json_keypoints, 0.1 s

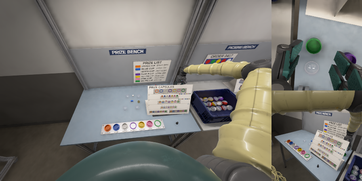R 790 -608 112, -2 0 -100, 22 97 0, 65. Base. Camera 131 -16 826, 69 -12 -72, -17 -99 0
{"arm": {"points": [792.2, -608.3, 232.1, 780.5, -649.7, 112.3, 799.7, -566.5, 112.0]}, "base": [0.0, 0.0, 0.000]}

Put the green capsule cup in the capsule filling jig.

{"arm": {"points": [792.2, -617.4, 211.2, 781.8, -658.9, 91.2, 802.4, -576.0, 91.2]}, "base": [0.1, 0.0, 0.000]}
